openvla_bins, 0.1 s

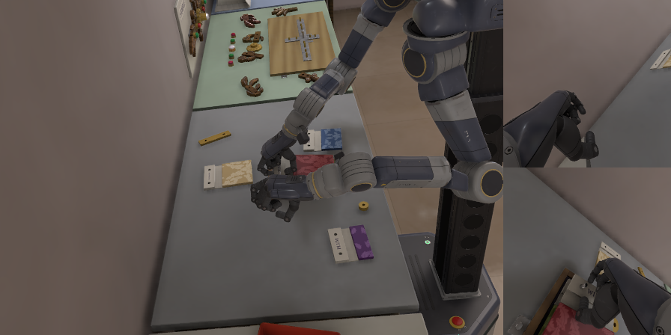R 80 21 1465, 19 79 58, -98 14 13, 17, tips 18 24 107, 17 68 108, 7 45 63, -10 43 56, -22 42 51. L 34 102 1163, -42 75 52, 88 48 1, 22, tips 16 -21 107, 17 -72 108, 6 -44 74, -10 -40 66, -22 -39 60. Base. Camera 944, -14 -79 -60

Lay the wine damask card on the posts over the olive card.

128 131 131 128 128 128 5 128 128 128 128 128 128 128 128 128 128 128 128 128 128 128 128 128 128 128 128 128 58 128 128 128 128 128 128 128 128 128 128 128 128 128 128 128 128 128 128
